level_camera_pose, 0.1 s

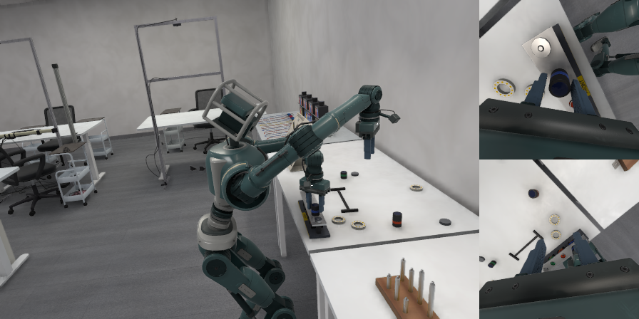R 419 419 1165, 1 100 1, -52 1 -85, 49. L 234 652 1238, 0 100 1, -74 -1 67, 42. Base. Camera 747, -3 32 95, 99 11 0
R605605541501600501448501415049 L558663560500600501426499567042 B500500500

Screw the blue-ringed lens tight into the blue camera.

L558663560500600501419499559028
